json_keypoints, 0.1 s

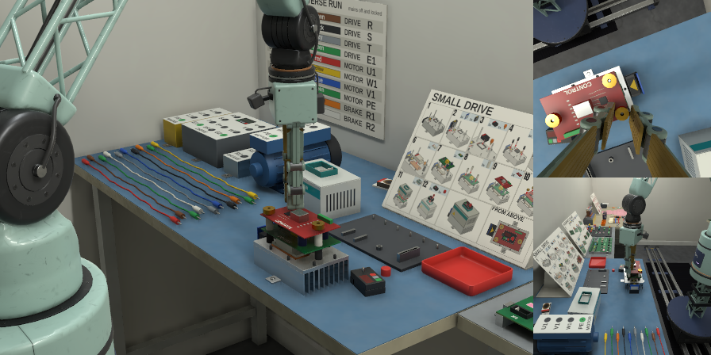R 675 257 141, 0 0 -100, 49 87 0, 29. Base. Camera -235 -977 734, 53 78 -34, 82 -57 -3
{"arm": {"points": [674.3, 257.4, 260.6, 662.6, 235.9, 140.6, 686.6, 278.8, 140.7]}, "base": [0.0, 0.0, 0.000]}

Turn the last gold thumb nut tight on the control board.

{"arm": {"points": [674.3, 257.3, 260.6, 668.4, 233.5, 140.6, 680.7, 281.1, 140.6]}}
